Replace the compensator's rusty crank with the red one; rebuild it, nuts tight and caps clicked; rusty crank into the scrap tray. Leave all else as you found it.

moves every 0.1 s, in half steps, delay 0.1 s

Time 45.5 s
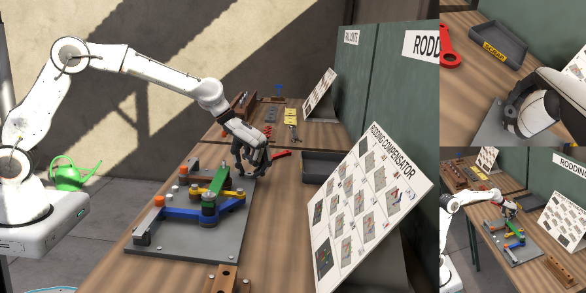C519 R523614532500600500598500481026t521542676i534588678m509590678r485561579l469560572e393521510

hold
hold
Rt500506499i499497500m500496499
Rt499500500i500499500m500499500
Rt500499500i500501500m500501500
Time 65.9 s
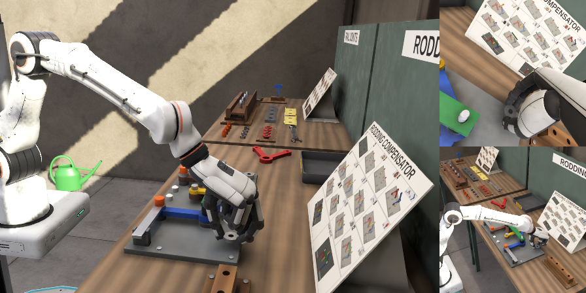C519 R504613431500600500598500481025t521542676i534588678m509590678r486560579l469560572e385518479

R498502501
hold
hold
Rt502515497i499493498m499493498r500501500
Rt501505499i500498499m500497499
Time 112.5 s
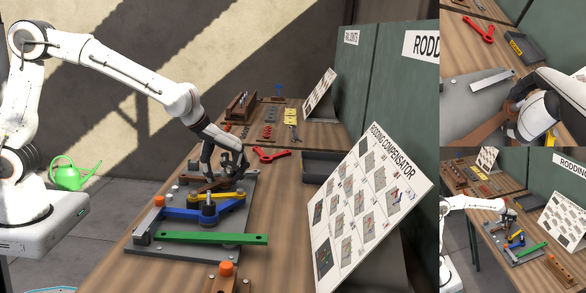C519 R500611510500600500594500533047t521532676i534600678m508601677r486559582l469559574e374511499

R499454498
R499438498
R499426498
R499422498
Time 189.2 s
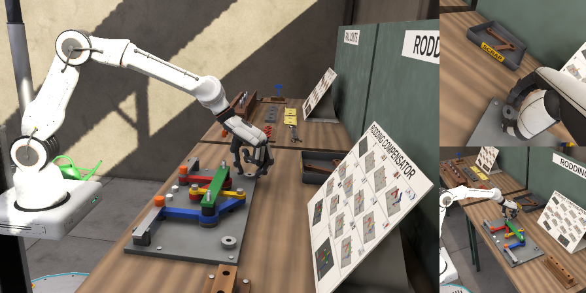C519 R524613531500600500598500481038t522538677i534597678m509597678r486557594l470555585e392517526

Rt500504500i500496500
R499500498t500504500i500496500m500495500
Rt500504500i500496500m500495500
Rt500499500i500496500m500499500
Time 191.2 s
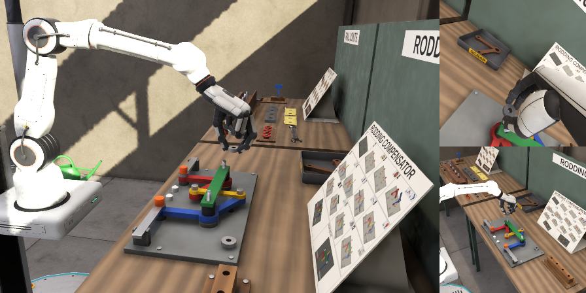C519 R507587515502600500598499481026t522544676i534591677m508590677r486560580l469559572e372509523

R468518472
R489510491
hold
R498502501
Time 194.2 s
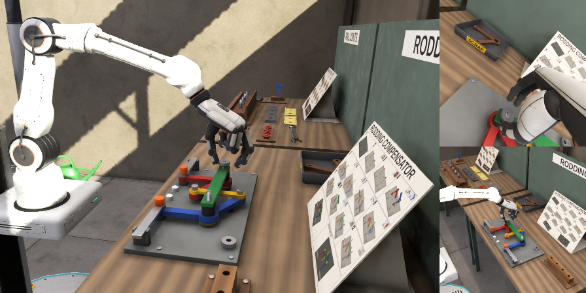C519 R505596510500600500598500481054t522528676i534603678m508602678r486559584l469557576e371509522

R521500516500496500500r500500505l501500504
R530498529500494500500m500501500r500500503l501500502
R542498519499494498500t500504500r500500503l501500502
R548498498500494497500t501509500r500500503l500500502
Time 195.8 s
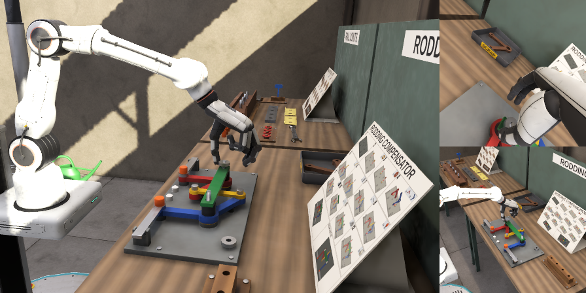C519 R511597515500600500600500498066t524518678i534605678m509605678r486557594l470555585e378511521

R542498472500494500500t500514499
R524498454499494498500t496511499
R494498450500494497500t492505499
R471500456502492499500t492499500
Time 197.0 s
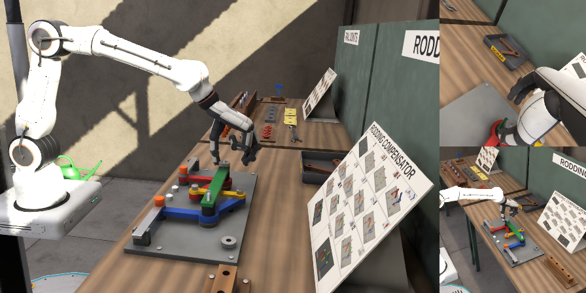C519 R510597516500600500599500511068t522516677i534605678m509605678r486557594l470555585e377511520

R542498472500492500500t499514499
R524498454500492497500t494512499
R496498449500494497500t491504499
R471496456502494499500t491498500
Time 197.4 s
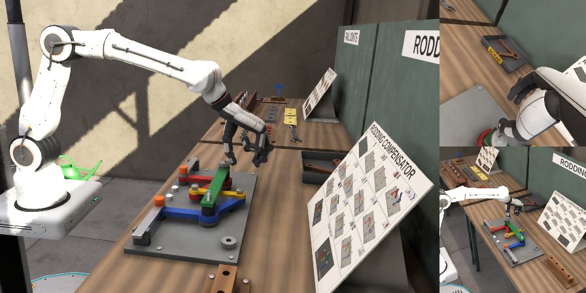C519 R517597511500600500599500516048t527536676i534605678m509605678r486557594l470555585e385514518

R453498479500492500500t493494501
R449500504500492500500t496491501
R461502531500494500500t500492501
R478502548500494500500t504492501
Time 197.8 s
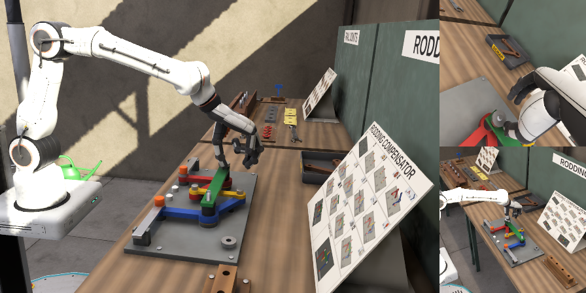C519 R508597508501600500598499521052t515532676i534605678m509605678r486557594l470555585e379512517

R501502554501494502500t507496501
R522500547501496502500t509503500
R522498529t508509500
Rt504512499
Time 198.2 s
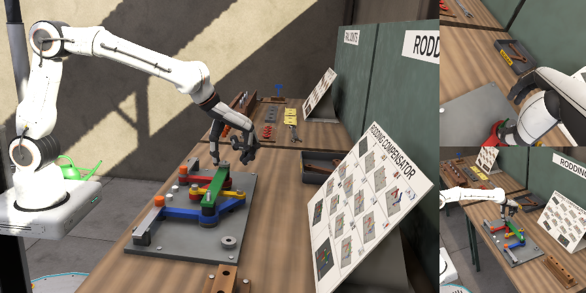C519 R509598518500600500597500525066t522518677i534605678m509605678r486557594l470555585e378511519

Rt501511499
Rt499509499
R506498498t497507500
R523498493500496500500t496505500
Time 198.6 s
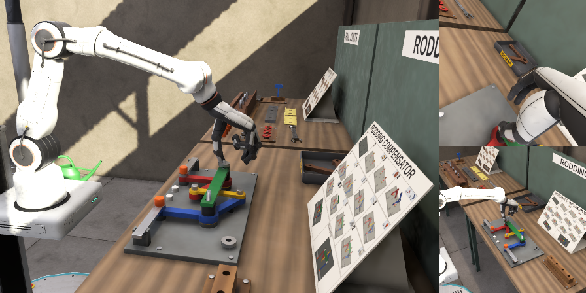C519 R510597519500600500597500525055t526529676i534605678m509605678r486557594l470555585e379512520

R539498488500494500500t495502500
R538498470499494498500t494500500
R522496455499494498500t493497500
R494496453500494500500t495495500
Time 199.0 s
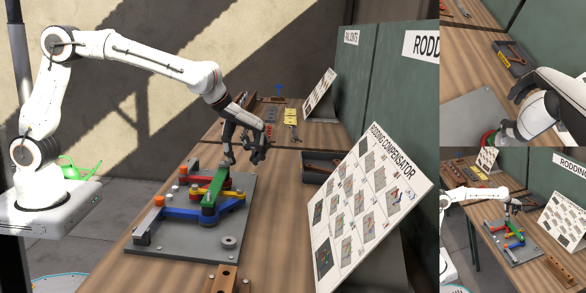C519 R517597513500600500596500529049t522535676i534605678m509605678r486557594l470555585e387515517

R469496461502494499500t496494500
R455496484502496499500t500494500
R450500506500496500500t502494501
R461502528498494501500t504495501
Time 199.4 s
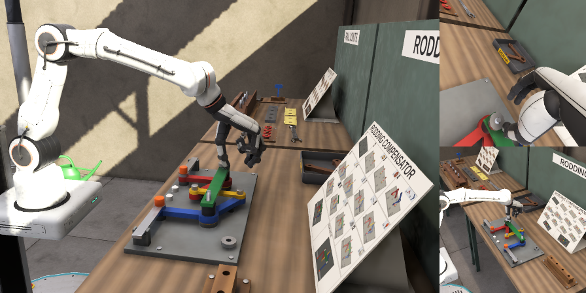C519 R509597509501600500594499533055t516529676i534605678m509605678r486557594l470555585e381512517

R476502546t506497501
R503502553501496502500t508500500
R527500548501494502500t508505500
R544500523500494500500t505509500
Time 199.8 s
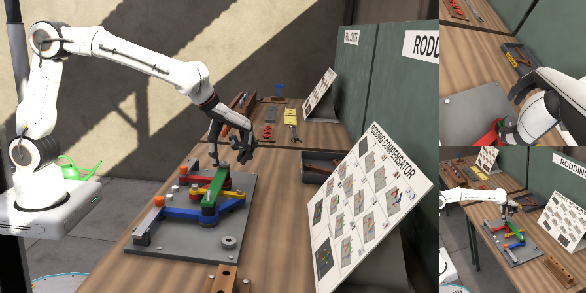C519 R507597517500600500593500536066t522518677i534605678m509605678r486557594l470555585e379511518

R550498500t500512499
R539496472502496499500t496511499
R524494454499494498500t492507499
R496496449499492498500t490501500
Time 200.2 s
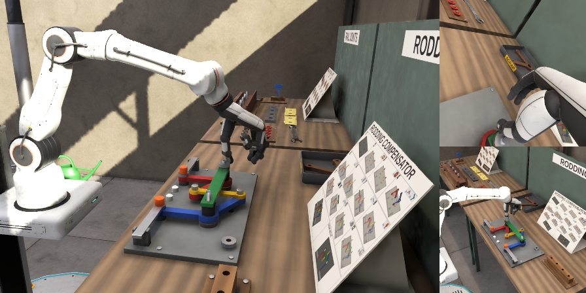C519 R516597516500600500592500539050t529534676i534605678m509605678r486557594l470555585e387515517

R471496459t492496500
R453498479502494499500t494491501
R449500504500494500500t498490501
R456504529500494500500t502490502
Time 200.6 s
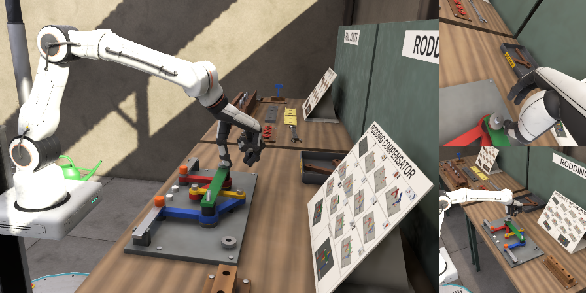C519 R510596509501600500590499543049t516535675i534605678m509605678r486557594l470555585e385514515

R475506548501494502500t505492501
R501506554501496502500t508497501
R527504548501496502500t509503500
R545500528501496502500t506509500
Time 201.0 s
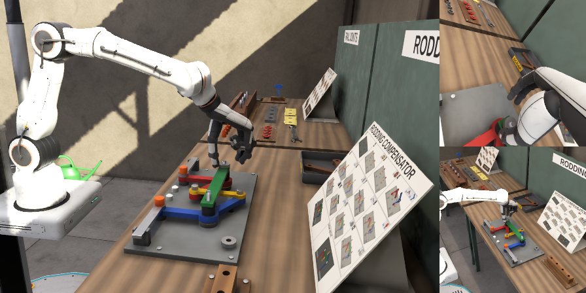C519 R508598519501600500588499547069t523515677i534605678m509605678r486557594l470555585e382513518

R550498500500494500500t501513499
R542494472t496515499
R525492452500494497500t491514499
R500494445497492497500t488509500
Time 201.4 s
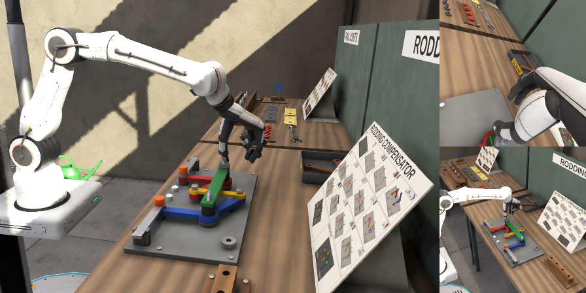C519 R515597519499600501587500549058t540526676i534605678m509605678r486557594l470555585e389516517

R483492443497490497500t481504500
R487492448t476496501
R495490451t471486503
R484490456t465479504
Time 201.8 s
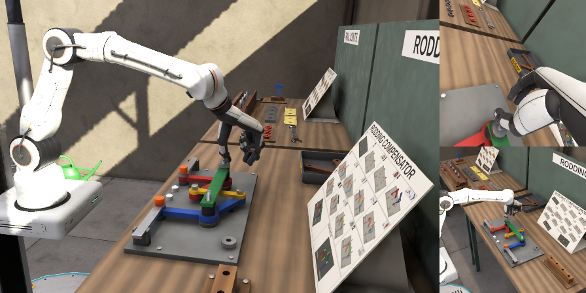C519 R512598514500600503586499551036t548548672i534605678m509605678r486557594l470555585e388516515

R460492463t465472504
R442510500502494499500t481478501
R444504521502496496500t502497500
R463502515500498497500t511503501
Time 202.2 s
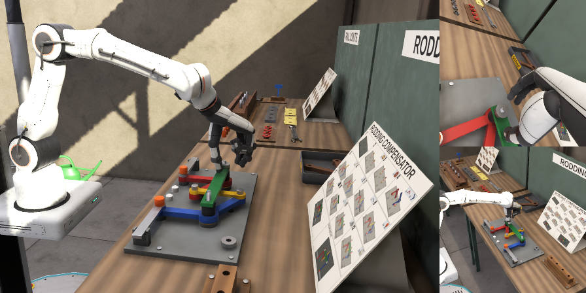C519 R504597508503600501585497552061t508523676i534605678m509605678r486557594l470555585e382513514

R487500506500500500500
Rt506503500
hold
Rt501501500
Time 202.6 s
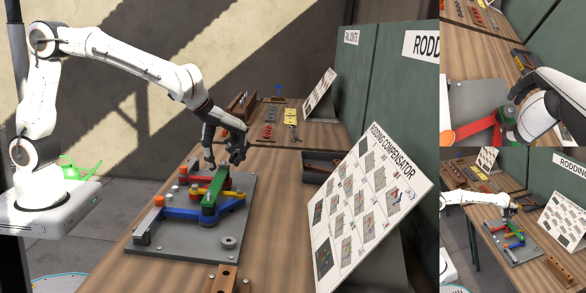C519 R501598510503600501585497553057t520528676i534605678m509605678r486557594l470555585e378511516

hold
hold
R498498501
hold
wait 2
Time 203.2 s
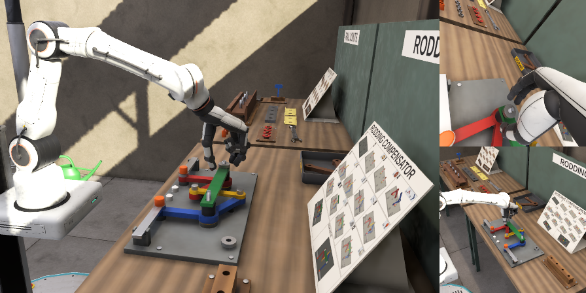C519 R501598510503600501585497553056t521528677i534605678m509605678r486557594l470555585e378512516

R503498503
R510496505498500501500
R512496508
R513496510500500503500
R512498508500500503500
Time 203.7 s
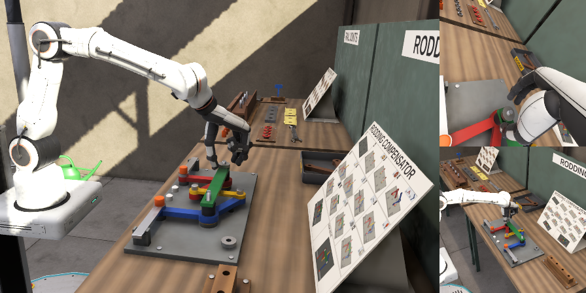C519 R503597511502600501585498553056t521528677i534605678m509605678r486557594l470555585e380512516

R511498509498500501500
R505498527
R503500544
R519500547t504508499
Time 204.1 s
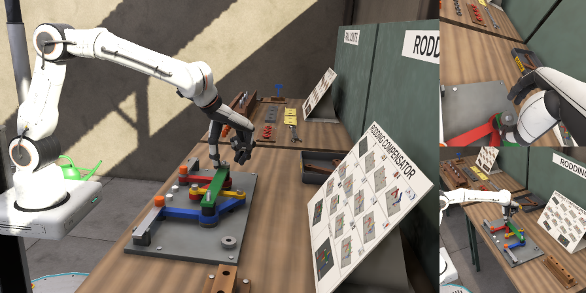C519 R506597514500600499585500553063t518521677i534605678m509605678r486557594l470555585e382513516

R537500537t506515499
R549498508t501518499
R547496481t496516499
R530494458t493510499
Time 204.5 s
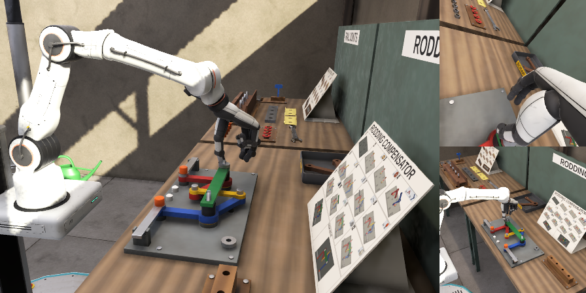C519 R512598522500600500585500552058t529526677i534605678m509605678r486557594l470555585e387515517

R505494451t496500500
R479494457t499495500
R461496470t499493501
R449500493t501490501
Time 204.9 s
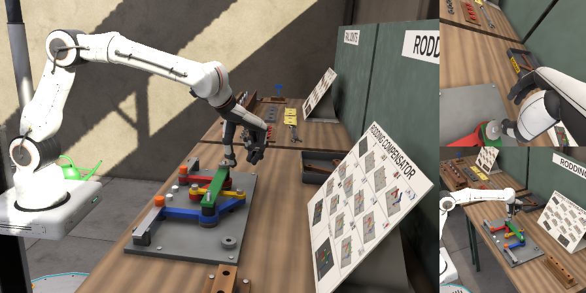C519 R514596511501600500585499553049t520535675i534605678m509605678r486557594l470555585e388515514

R448502513t503491501
R448506510502500499500t506490501
R456508495505500496500t508495501
R474502488t502500500
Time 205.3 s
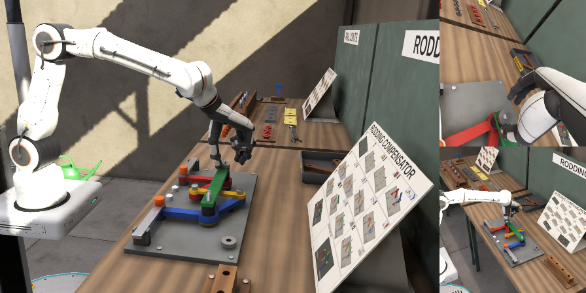C519 R504597512502600500585498553059t520525676i534605678m509605678r486557594l470555585e381512516

Rt500503500
R497500500t499504500
hold
Rt499502500i500498500m500497500
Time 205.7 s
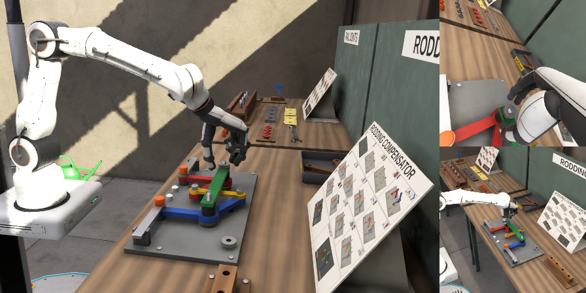C519 R501598510503600502585496553058t522526677i534605678m509605678r486557594l470555585e378512516

Rt499504500i500496500m500495500
Rt500504500i500496500
Rt500504500i500496500m500495500
Rt500504500i500496500m500495500
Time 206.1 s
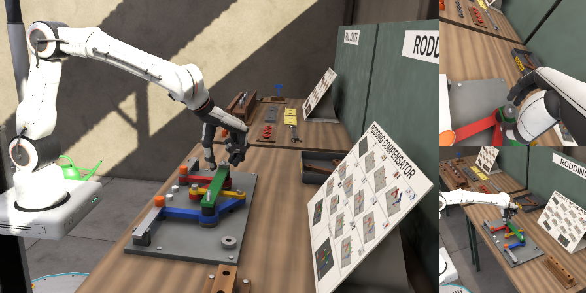C519 R501598510503600502585497553050t521530677i534602678m509601678r486557594l470555585e378512516

Rt500504500i500496500m500495500
Rt500504500i500496500m500495500
Rt500504500i500496500m500495500
Rt500504500i500496500m500495500
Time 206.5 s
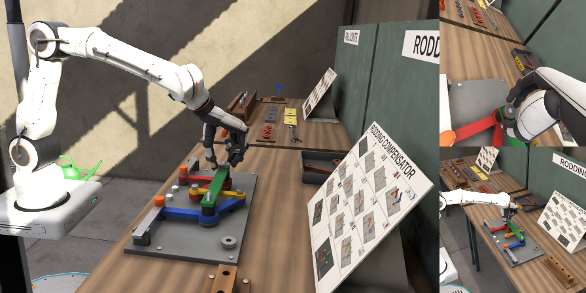C519 R501598510503600502585497553040t522535677i534597678m509595678r486557594l470555585e378512516

Rt500504500i500496500m500495500
Rt500505500i500496500m500495500
Rt500505500i500496500m500501500
R497498500t499500500i499500500m500499499
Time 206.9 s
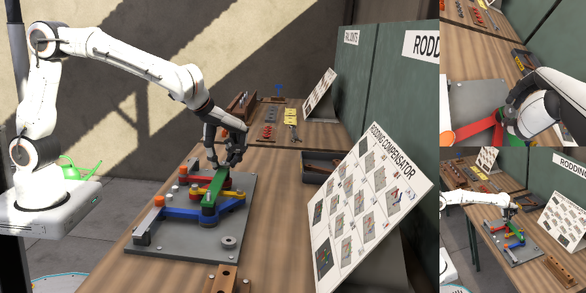C519 R501598510503600502585497553030t522540677i534592678m509590678r486557594l470555585e378512516

Rt501515496i498493498m500491497r500500498l500501498
Rt502530489i497486495m499483493r500500496l501500496
Rt503532489i498484495m499483493r500500496l501501496
R497498500500502500500t503528491m499484494r500500496l501501496
R497496500500512500500t503529490m500484493r500500496l501501496
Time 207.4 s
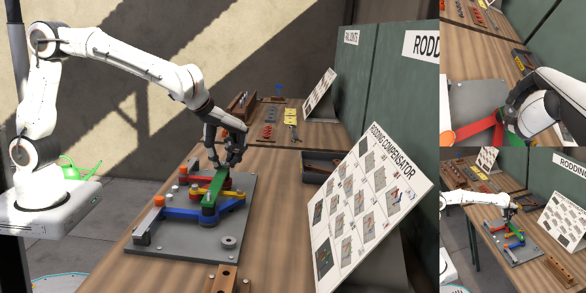C519 R501598510503600502585497553025t521543676i533590677m508589678r486557590l470556581e378512516

R497496500500524500500t503528491i498486496m500485494r500501496
R497498500500538500500r500501496l500501497
R497498500499548498500t506532489i497485495m499482493r500501496l500501497
R497496500499550498500t508536486i497484494m498480491r500501496l500501497
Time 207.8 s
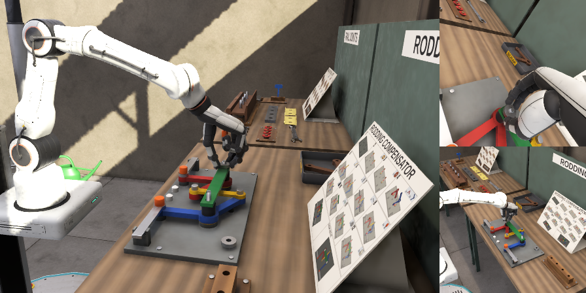C519 R501598511503600501594497533025t517543676i534589677m509590678r486558585l470557576e374510518

R497496500499548498500t511540484i497482494m498477490r500501496l500501497
R497498500497546500500
R497496500498544501500t513539485r499502498l500501498
R497496500500544500500t514539485m499477489
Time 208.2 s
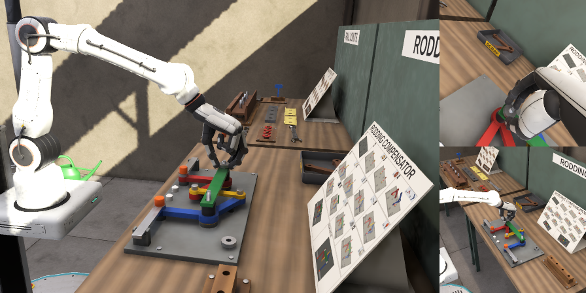C519 R501598511503600500600497499024t515544675i535588677m509590678r486558581l469559573e368509521

R497498500500544500500
R497498500500544500500t516540484m499476489r500502499
R497498500498544501500
R499496498498538501500
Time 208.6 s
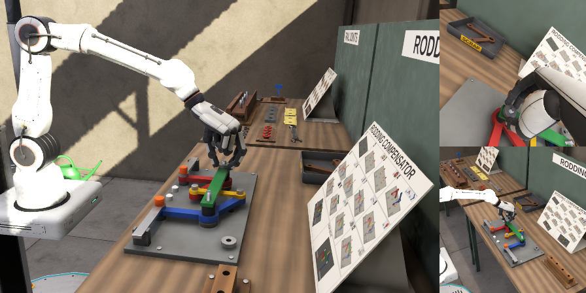C519 R501598511504600500595496469024t514544675i535587677m509591679r486561580l469559572e367508523

R499496498498530501500t519540484m498474488
hold
R498498501500506500500t519540484i495481493m499479490
hold
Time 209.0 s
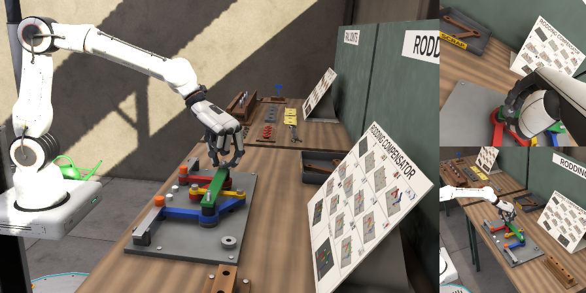C519 R501598510503600499589496454023t515544676i536588677m509587678r486561579l469559572e368509524

Rt520541483
Rt514527491i496487496m499486494
R498496501t496507498i499497499m500496499
Rt491499500i500501500m501500500
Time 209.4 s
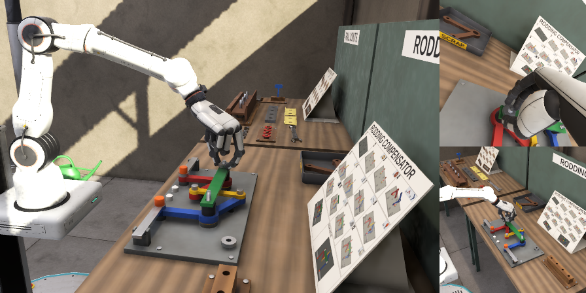C519 R501598511503600499588496454024t523544676i535589678m508588678r486561579l469559572e368509524

Rt492499500i500502500m501501500
R497496500t494498499i500502500m500501499
Rt498498499i500502500m500502499
R498494501t501494500i500506500m500506499r500499502l500499502
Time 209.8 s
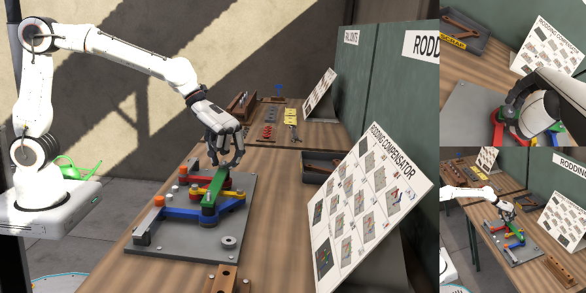C519 R501597511503600499588497453030t515541676i536592678m509591678r486561579l469559572e368509524

R498486501t504491501i499511500m500511500r500495505l501497507
R498474491t505493501i498508500m500510500r500499507l501498505
R499460462500496500500i498503500m500504500r500499505l501497505
R500456432500492500500t502499500r500500503l501499506
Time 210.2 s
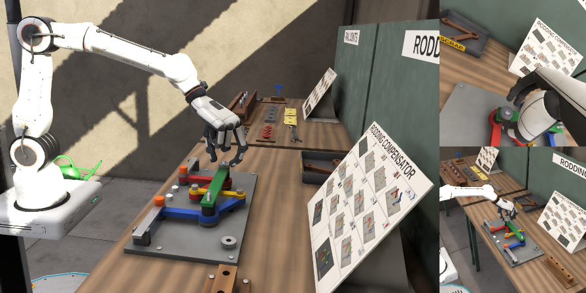C519 R501594509503600499588496453047t519533676i534601678m509602678r486558585l469557577e367508524

R500470408500490500500t501500500m500498500r500500503
R500488395501490502500t501500500r500500503l500501504
R501498387501490502500r500500503l500500502
R502500388500488500500r500500503
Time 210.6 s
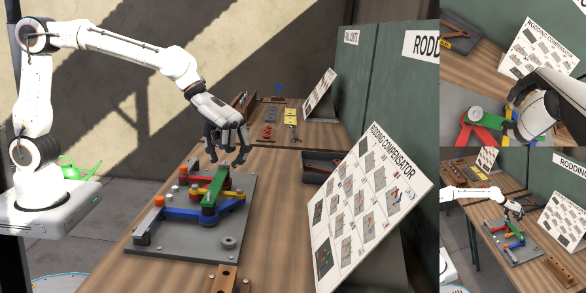C519 R502588489502600500592498460046t521533676i534600678m509600678r486558589l469556583e368509521

R499498388497488500500r500500503l501500501
R499498391497490500500r500499502
R500498389500490500500r500499502
R500500389500488500500
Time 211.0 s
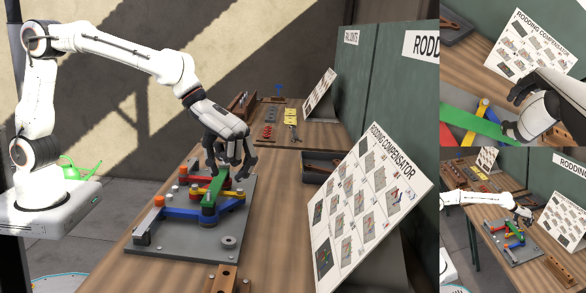C519 R503588465501600500595499468046t521532676i534600678m509600678r486558593l470556584e375511514

R500500392498488501500
R500506395498490501500
R501524402499490498500
R500548416499492498500
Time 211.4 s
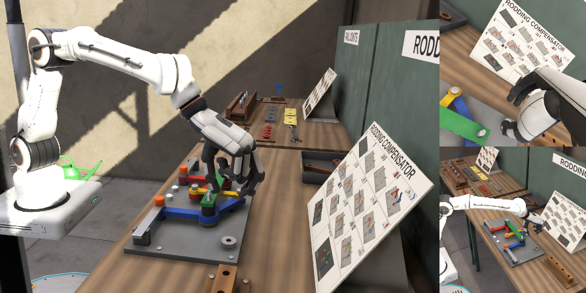C519 R504590441500600500597500477046t521532676i534600678m509600678r486557594l470556584e384516502

R499572446500496500500
R499582474499498498500
R498566494
R497538503
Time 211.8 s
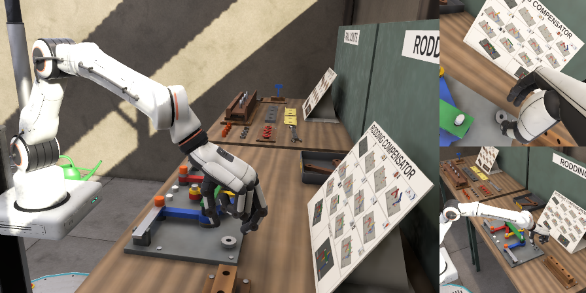C519 R504605430500600500598500481046t521532676i534600678m509600678r486557594l470556585e390522493

R498516504
hold
hold
hold
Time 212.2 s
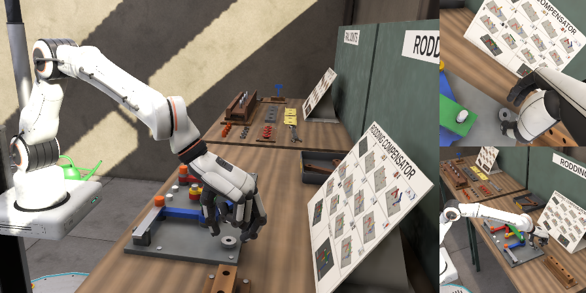C519 R504609430501600500598499481046t521532676i534600678m509600678r486557594l470556585e390522493

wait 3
R498498504
hold
R498498501
hold
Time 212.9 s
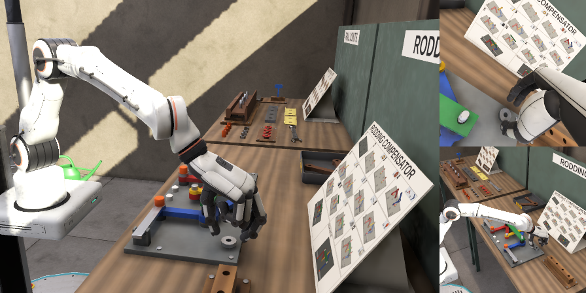C519 R504609431501600499598499481046t521532676i534600678m509600678r486557594l470556585e390522493

hold
R494502502
R490510503
R490520503
R496526501
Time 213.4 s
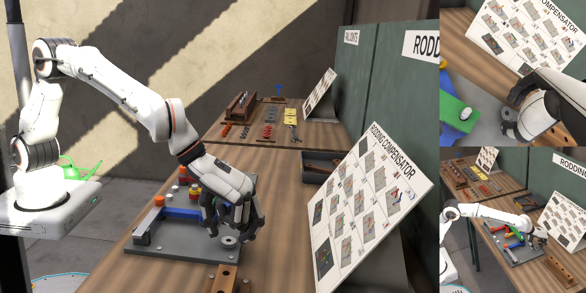C519 R503611431501600499598499481046t521532676i534600678m509600678r486557594l470556585e390522494

R498520501
R498508501
hold
hold
Rt500501500m500499500
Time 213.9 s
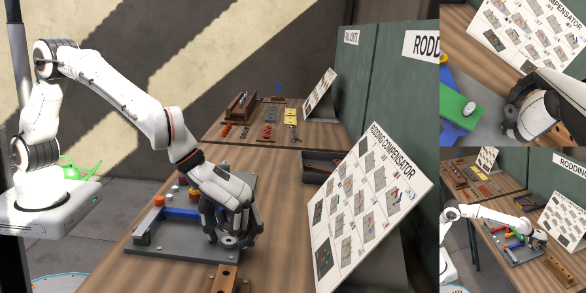C519 R503614431501600499598499481046t521533676i534600678m509600678r486557594l470556585e390522493

Rt500505500i500496500m500495500
hold
Rt500504500i500496500m500495500
Rt500504500i500496500m500495500
Ri500496500m500495500
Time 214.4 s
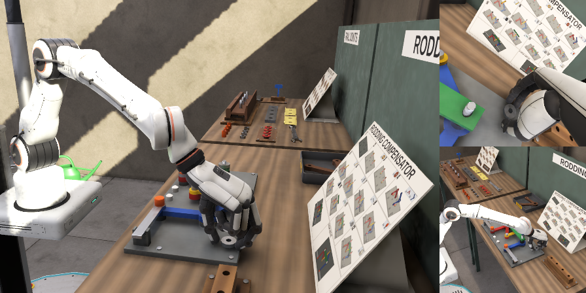C519 R503614431501600500598499481037t521537676i534596678m509594678r486557594l470556585e390522493

Rt500504500i500496500m500495500
Rt500504500i500496500m500495500
Rt500499500i500496500m501500500
Rt500499500i500496500m500501500
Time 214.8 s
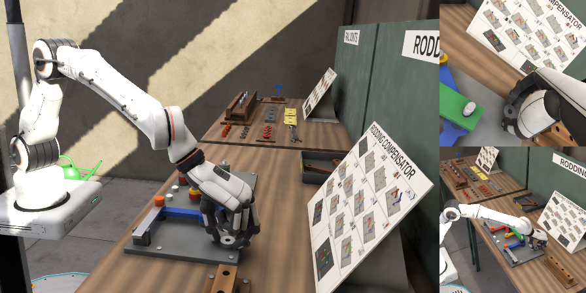C519 R503614431501600500598499481029t521540677i534591678m509590679r486557594l470556585e390522493

Ri500495500
Rt501506499i500499500m500497499
Rt501514497i499497499m500493498r499500497l500500497
Rt501515496i499497498m500493497r500500496l501500496
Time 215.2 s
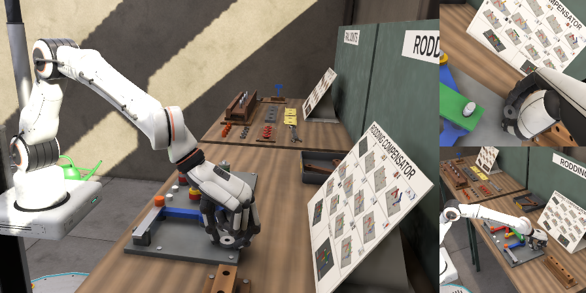C519 R503614431501600500598499481029t521539677i534588678m509590678r486557594l470556584e390522493

Rt501512497i499496498r500500496
R498488501t501512497i499494498m499493497r500500496l501501496
R498474501t501512497r500500496
R500454500t501514497m500492498r500501496l501501497
